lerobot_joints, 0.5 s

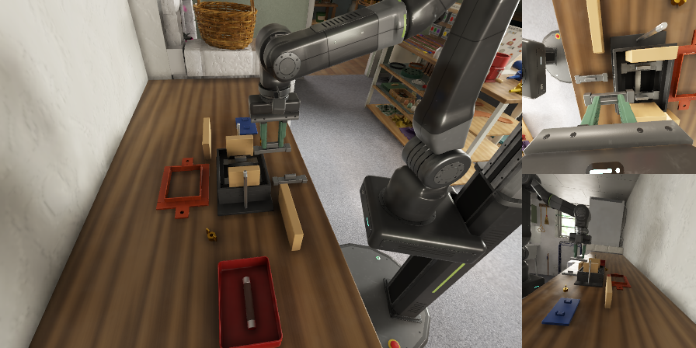R joints -18 21 87 0 74 90, 488 71 126, -3 -1 -100, 95 31 -3, 31. Torso joints 462. Base. Camera 435 614 502, 11 -74 -67, -98 -17 3
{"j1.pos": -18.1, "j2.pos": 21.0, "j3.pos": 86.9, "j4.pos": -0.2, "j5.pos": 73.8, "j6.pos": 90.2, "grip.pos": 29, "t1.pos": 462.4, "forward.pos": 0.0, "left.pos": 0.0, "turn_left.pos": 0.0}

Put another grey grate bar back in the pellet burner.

{"j1.pos": -17.9, "j2.pos": 32.6, "j3.pos": 74.4, "j4.pos": 0.1, "j5.pos": 76.7, "j6.pos": 89.9, "grip.pos": 0, "t1.pos": 462.4, "forward.pos": 0.0, "left.pos": 0.0, "turn_left.pos": 0.0}
